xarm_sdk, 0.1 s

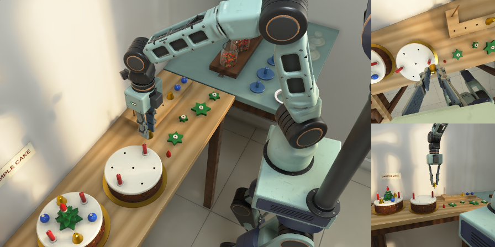R 451 71 181, 1 0 -100, -23 -97 0, 20. Camera 130 708 1018, 20 -63 -75, -95 -31 1
arm.set_servo_cartesian([451.3, 70.6, 180.7, -179.9, -0.4, -13.1])
arm.set_gripper_position(121)

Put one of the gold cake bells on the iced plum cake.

arm.set_servo_cartesian([441.8, 121.0, 171.0, -179.6, -0.4, -13.1])
arm.set_gripper_position(106)
